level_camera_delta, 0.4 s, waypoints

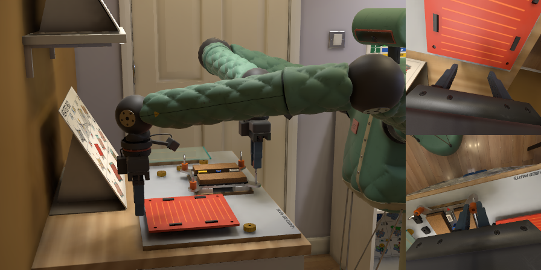R 137 402 1367, 0 100 0, 16 0 -99, 16. L -151 435 1153, 0 100 0, 16 0 -99, 70. Base. Camera 501, 0 23 97, 100 1 0

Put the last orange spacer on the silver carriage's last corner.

R500510499500500500484 L500500500
